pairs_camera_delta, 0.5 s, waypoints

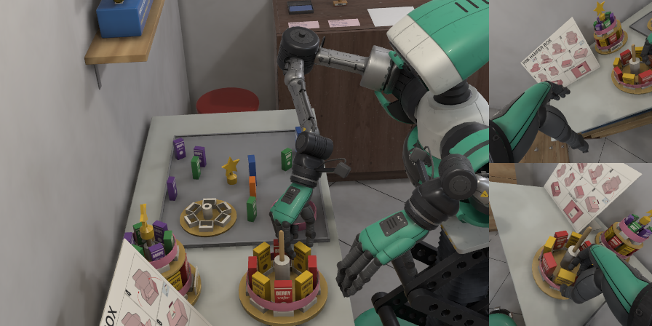R 121 182 1342, 23 89 39, -79 41 -46, 20, tips 15 23 124, 15 71 125, 7 44 74, -10 40 66, -21 39 59. L 221 185 1028, 6 82 57, 99 -13 8, 96, tips 15 12 123, 21 -106 124, 4 -106 125, -13 -107 122, -28 -104 102. Base. Camera 1009, -6 -82 -57

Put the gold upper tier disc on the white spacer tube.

R: position x=-53 y=-67 z=+14 rotation rx=+0.0 ry=-4.7 rz=-2.3 thumb thumb_x=+0 thumb_y=+0 thumb_z=+0 index index_x=+1 index_y=+0 index_z=+0 middle middle_x=+0 middle_y=+0 middle_z=-1 ring ring_x=+0 ring_y=+0 ring_z=-1 little little_x=+0 little_y=+0 little_z=+0 | L: position x=+1 y=-1 z=+0 rotation rx=+0.2 ry=-0.2 rz=+0.3 | base forward=+0 left=-1 turn_left=+0.0
